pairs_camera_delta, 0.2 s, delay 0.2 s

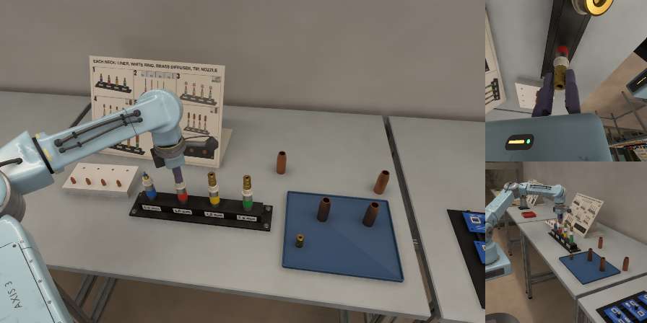R -154 36 791, 5 71 70, 39 63 -67, 18. Base. Camera 717, -3 -71 -70

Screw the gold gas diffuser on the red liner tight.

position x=+0 y=-2 z=-2 grip=+9
